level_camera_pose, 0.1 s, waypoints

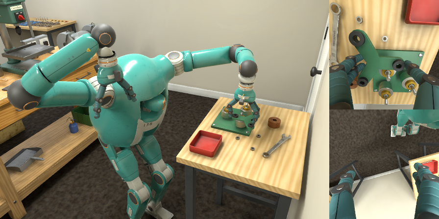R -190 430 789, 0 100 0, 68 0 73, 126, tips 0 -75 146, 12 74 147, -12 74 147. L 318 649 1022, -1 100 2, -88 -1 48, 88, tips 0 53 146, 12 -52 147, -12 -51 147. Base. Camera 1591, -3 50 87, 100 5 0
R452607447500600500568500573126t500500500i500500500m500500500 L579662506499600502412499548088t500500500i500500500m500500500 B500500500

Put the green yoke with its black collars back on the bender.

R452608447500600500568500573126 L579657516500600502412499547073t500476498i500519499m500518499
